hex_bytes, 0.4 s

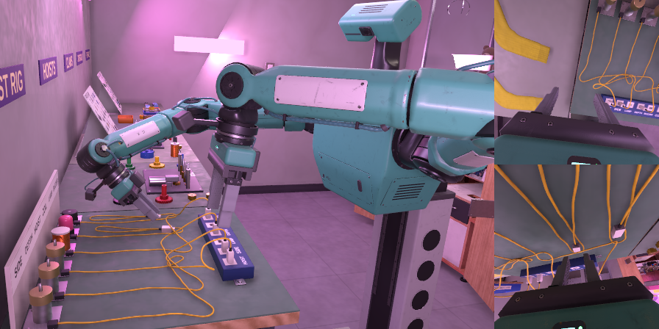R -221 428 1032, 68 73 7, -11 1 99, 28. L -32 261 658, -15 99 -4, -29 -1 96, 70. Base. Camera 480, 2 26 96, 100 -6 0

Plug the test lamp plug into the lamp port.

8258109837E3886818BF98008008008008008005D6800800800
